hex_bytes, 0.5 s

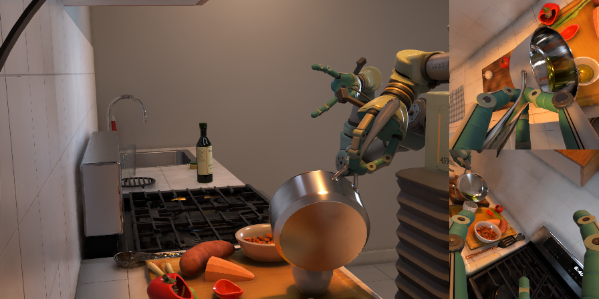R 296 72 1563, -68 11 -73, -74 -9 67, 142, tips 0 -82 147, 71 41 147, -71 41 147. L 229 175 950, -58 69 -42, -37 23 90, 0, tips 0 6 144, 4 -6 143, -6 -6 144. Camera 1386, 0 15 99, 100 3 0

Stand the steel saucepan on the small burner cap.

80080080080080080000080080080080080080080080080080481B7F5831815826C61800800800800800800800800800
